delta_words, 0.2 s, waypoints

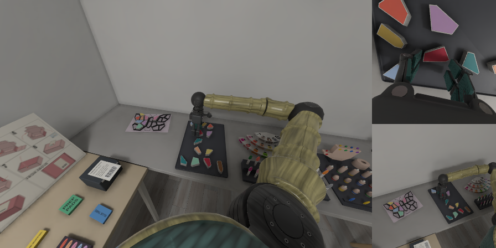R 72 558 626, 1 100 0, -30 0 -96, 64. Base. Head -39 39. Camera 1389, 0 62 78, 100 0 0

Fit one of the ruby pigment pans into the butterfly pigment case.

R down 1 close 17 B500500500 E500500
